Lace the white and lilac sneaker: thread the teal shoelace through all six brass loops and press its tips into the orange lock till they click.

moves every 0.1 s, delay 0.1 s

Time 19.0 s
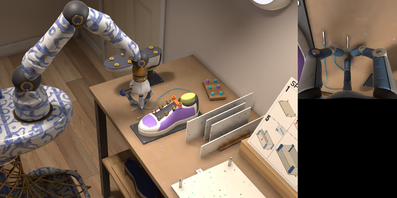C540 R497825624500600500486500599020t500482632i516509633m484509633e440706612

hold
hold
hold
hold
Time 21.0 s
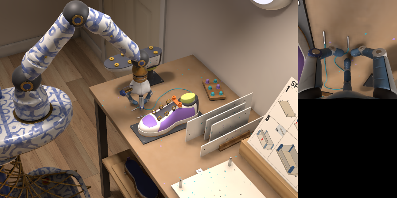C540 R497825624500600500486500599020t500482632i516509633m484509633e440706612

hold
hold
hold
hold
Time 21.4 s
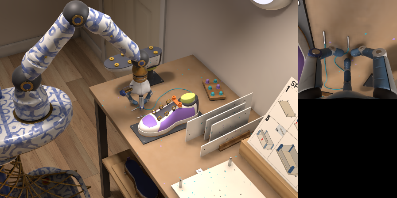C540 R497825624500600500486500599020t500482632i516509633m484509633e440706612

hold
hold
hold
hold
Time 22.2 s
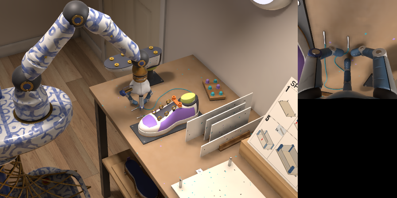C540 R497825624500600500486500599020t500482632i516509633m484509633e440706612

hold
R501490494500505500500
R502481487500512500500
R504479478500521500500
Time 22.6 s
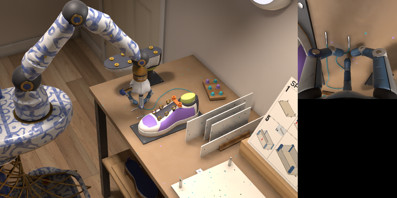C540 R497823623500600500491500600020t500482632i516509633m484509633e439705612

R505485472500528500500
R506492470500530500500e499499499
R505498473500527500500
R503501483500517500500
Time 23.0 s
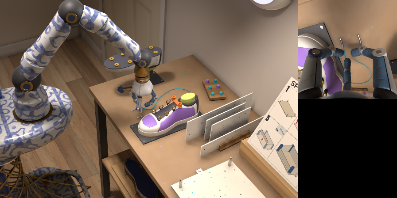C540 R499818612500600500529500596020t500482632i516509633m484509633e436703610

hold
hold
hold
hold
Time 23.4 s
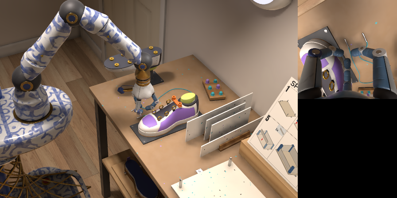C540 R500818609500600500539500592020t500482632i516509633m484509633e437703609

hold
hold
hold
hold
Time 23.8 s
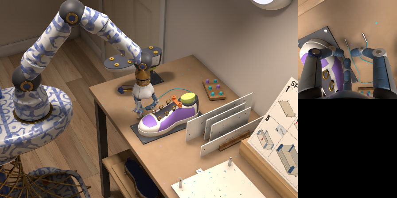C540 R500818609500600500539500592020t500482632i516509633m484509633e437703609

R501507500500501500500
R501515500500502500500
R500520500500503501500
R499520500
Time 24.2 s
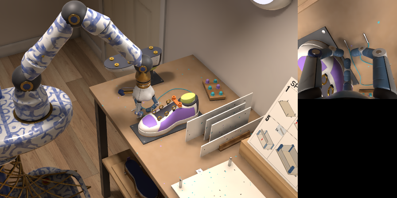C540 R500822609500600500540500591020t500482632i516509633m484509633e439704610

R500516500500501500500
R500513500
R500509500
R500507500
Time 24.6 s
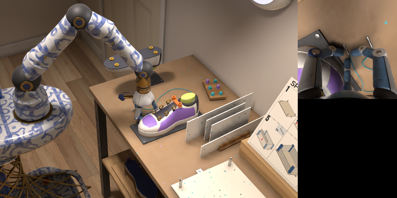C540 R500829609499600500542500591020t500482632i516509633m484509633e442708610

hold
Rt500500501
hold
hold
R500502500i500501501
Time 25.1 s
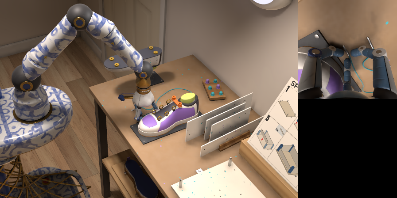C540 R500829609500600499542501591020t500482632i516509632m485509632e443708611

R499500500
R499501500
Rt500500501
R500502500
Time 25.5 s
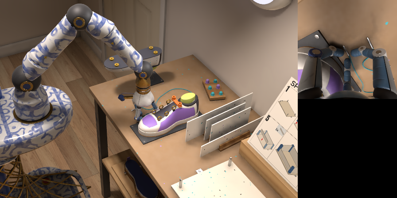C540 R500829609500600500542501591020t500482632i515509633m484509633e443708611

Rt500503501i498499500m502498500
Rt500505500i496497500m504497500
Rt500505500
Rt500505500i496497500m504498500
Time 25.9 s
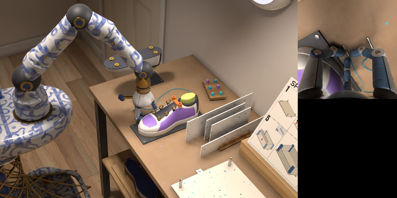C540 R500829609500600500542500591014t500486632i513508632m487507632e443708610

Rt500504500i496498500m504498500
Rt500504500i496498500m504498500
Rt500504500i496498500m504498500
Rt500499500i501500500m504498500
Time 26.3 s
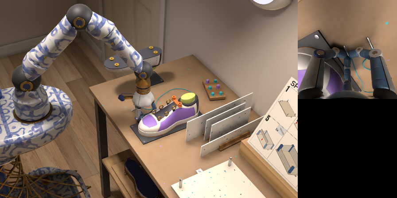C540 R500829609500600500542500591005t500490632i510506632m491505632e443708610

Rm504498500
Rt500498500m505497500
hold
Rm504498500
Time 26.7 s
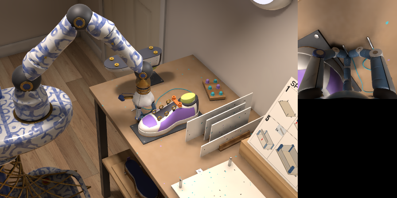C540 R500829609500600500542500591004t500489632i511505632m494503632e443708610

Rm504498500
Rm504498500
Ri500501500m504498500
Rt500503499i496498498m504498497
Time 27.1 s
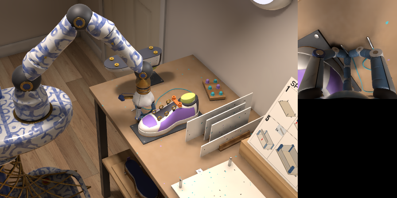C540 R500829609500600500542500591003t500489632i511506632m496502633e443708610

R499500500t500504498i495498497m504498496
R499487500i494497497m505498496
R499473500i495498497m504498496
R499464500t500504498i494497497m505497496
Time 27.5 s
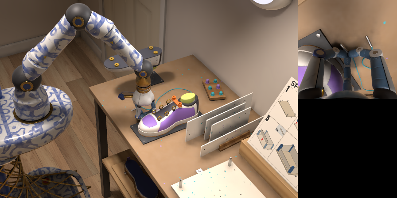C540 R500825609500600500542500591001t500490632i510506632m497502632e442707610

R500466500t500504497i494497496m506497495
R500479500t500505497i493496496m507496495
R500492500i492496495m508496494
Rt500506496i492495494m508495493
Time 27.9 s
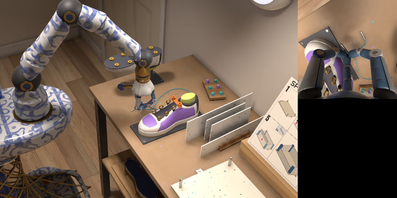C540 R500814609500600500542500591001t500490632i510506632m496502632e435702609

Rt500507496i491495494m509495493
R499500499500502500500t500507495i490495493m510495492
R499497498500511500500t500508495i490494492m511494491
R498493496500522500500i489494491m511494490
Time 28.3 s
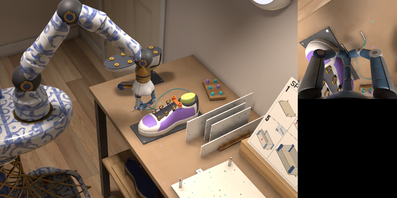C540 R500814608500600500544500590001t500490632i510506632m497502633e435702609

R497490494500532500500t500509494i488493491m512493490
R496488493500539500500
R495487492500543500500
R495486492500545500500
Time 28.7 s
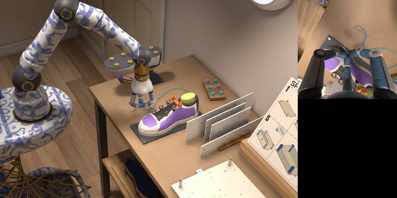C540 R499810606500600500581500558000t500491632i510505632m497502633e432700611

R495486492500545500500
R495486491500546500500
R495486491500546500500
R496486492501546500500
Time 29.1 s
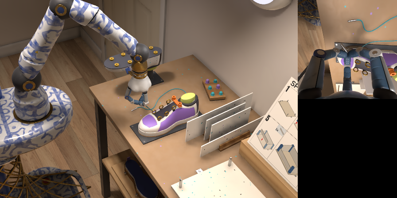C540 R497804602500600500600500496000t500491632i510505632m497502633e428698613

R497488492501545500500e495499507
R499490493502545500500
R502493494504545500500
R505495495505545499500
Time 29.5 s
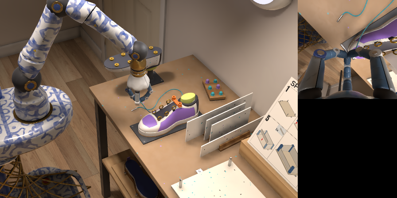C540 R496799599501600502576501435000t500491632i510505632m497502633e426697615

R507497495506544499500
R508499496508544500500
R509500497509544501500
R509499497509544501500
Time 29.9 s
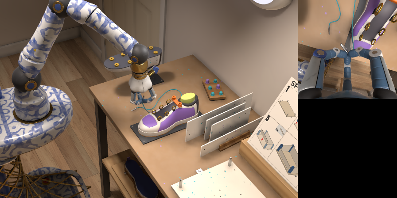C540 R499798598505599510522509403000t500491632i510505632m497502633e427698616

R508499497509543502500
R509499497510543503500
R509500496511543504500
R509500496512543505500
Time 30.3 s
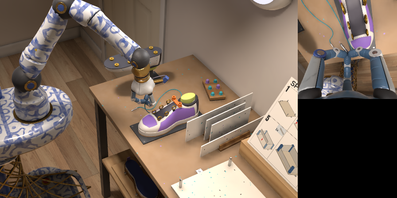C540 R503798597510598519460521411000t500491632i510505632m497502633e430700616

R508500497513542506500e510507503
R508501497513542507500
R507504497515541507500
R505506496517539508500
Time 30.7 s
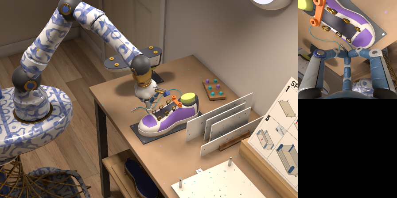C540 R507798596515595529414527456000t500491632i510505632m497502633e434703617

R504509496518537508500
R504511497518534508500
R503512498515527507500
R503512499512520506500
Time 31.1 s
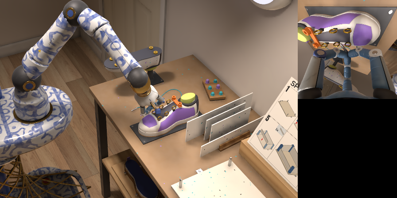C540 R509802595522588542402519511000t500491632i511505632m497502633e439706614

R503511500508512504500
R502509500504507502500
R501505500502503500500
hold
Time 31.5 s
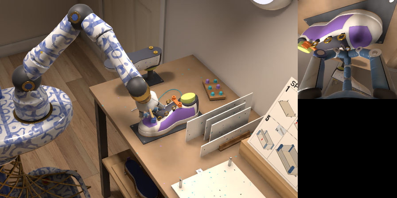C540 R510806595525585547405512528000t500491632i511505632m497502633e443709612

hold
R500500500
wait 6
R501502500502503502500
R503504500503507505500
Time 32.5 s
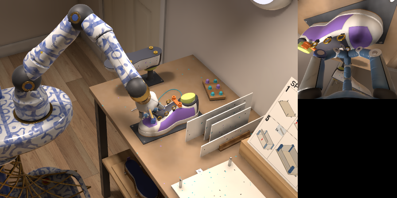C540 R510806595525585547405512529000t500491632i511505632m497502633e444709612

R504505499504508506500
R504504499504508505500
R503503498502506503500
R503501499499503500500
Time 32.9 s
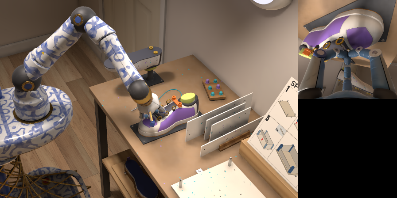C540 R511808595524584549408504539000t500491632i511505632m497502633e446711611

R503501499497501498500
R503502498495502498500
R503502498495502498500
R503500499495502498500
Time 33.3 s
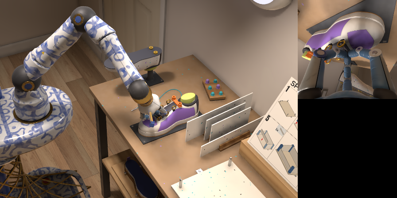C540 R513809594526585545409506542000t500491632i511505632m497502633e446711612

hold
hold
R500500500
hold
hold
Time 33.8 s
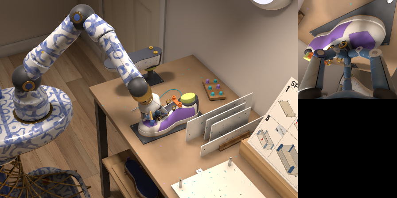C540 R513809594529587541410509543000t500491632i511505632m497502633e445710614

R502500499495501498500
R504501498489502495500
R505501498485503492500e486492520
R506501498483503491500
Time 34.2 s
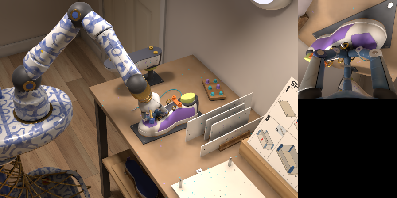C540 R515809593534589532412518543000t500491632i510505632m497502633e443709616

R506501497484503491500
R505500498487502493500
R503500498492502496500
R502500499496501498500
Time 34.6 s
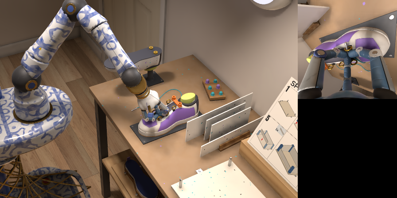C540 R517810592545589513416536541000t500492632i510506632m497502633e437706623

hold
hold
hold
Rt500505497i491495494m507496493
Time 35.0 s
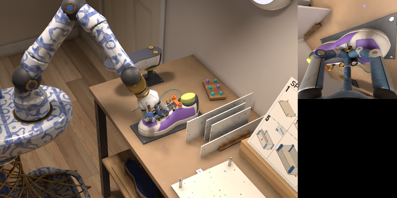C540 R517810591546588511417538541000t500492632i510506632m497502633e436706624

Rt500499499i497499497m498501497
Rt500495501i501501500m492505500
Rt500495501i502501500m491505500
Rt500496501i503500501m491505501
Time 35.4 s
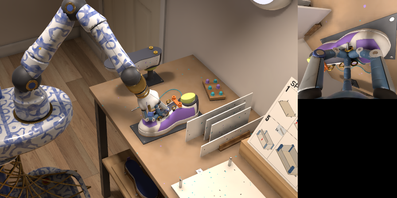C540 R517810591546588511417538541005t500489632i510507632m493504632e436706624

hold
Ri501500500
R500499500
R499496500500499500500
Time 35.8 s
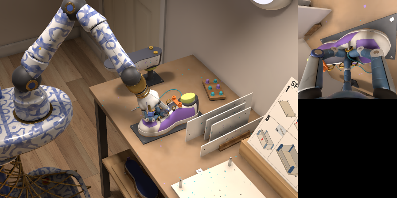C540 R517810591546588511417538540013t500486633i512507633m487508632e436706624

R498493500499498501500
R497491499497494503500m501499500
R498490498495488504500m502499500
R499490496492481506500
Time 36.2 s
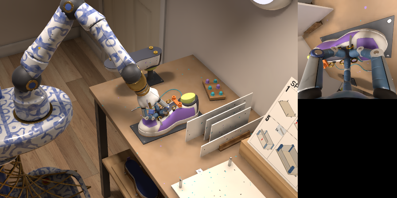C540 R516807591543590511414537534013t500486633i512507633m486508633e435705624

R500490496490475509500
R500491496489470510500
R500492495490468510500
R500493495493468510500
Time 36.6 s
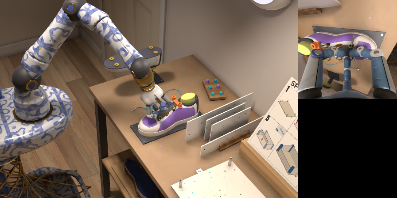C540 R516803589528595511404528494012t500486633i512507633m488507632e437707624

R500493495494469510500
R500494496496473508500
R500495497498479506500
R500497499499488504500
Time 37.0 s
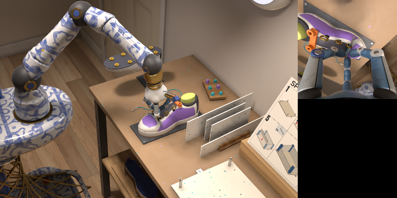C540 R515800588510599512413515453012t500486633i512507633m488507632e443710620

hold
hold
hold
hold
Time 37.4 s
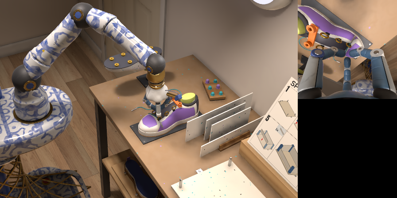C540 R515800587507599512416512447012t500486633i512507633m488507632e444712619

hold
hold
hold
hold
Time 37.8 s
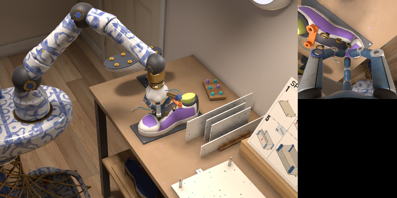C540 R515800588507599512416512447012t500486633i512507633m488507632e444711619

hold
hold
R502501497504492500500
R503503493507484500500
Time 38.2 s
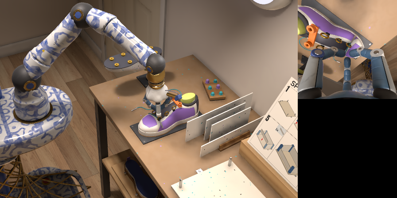C540 R515800588507599512416513447012t500486633i512507633m488507632e444711619

R504505489510477499500e515510474
R505506488513473497500e517514468
R506507487515471495500
R505507486516471494500
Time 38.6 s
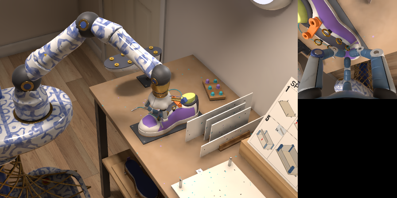C540 R517802584502596529439524424012t500486633i512507633m488507632e450715609

R505509489515474493500
R504511491513480493500
R503514495509487495500
R501517498505492497500
